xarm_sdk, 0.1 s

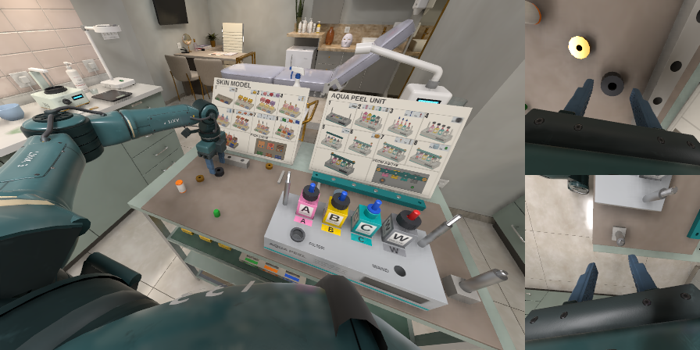R 350 -353 225, 0 0 -100, 94 33 0, 49. L 522 373 50, 0 0 -100, 100 -1 0, 58. Base. Camera 107 30 478, 68 26 -68, 36 -93 0
right.set_servo_cartesian([350.2, -352.6, 225.1, 179.8, 0.0, 109.5])
right.set_gripper_position(380)
left.set_servo_cartesian([522.2, 372.5, 50.5, -179.9, 0.0, 89.5])
left.set_gripper_position(449)
base.move(0.0, 0.0, 0.0)

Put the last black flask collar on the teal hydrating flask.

right.set_servo_cartesian([350.2, -352.6, 225.5, 179.8, 0.1, 109.5])
left.set_servo_cartesian([522.0, 372.5, 50.6, -180.2, -0.1, 89.3])
base.move(0.0, -0.1, 0.0)
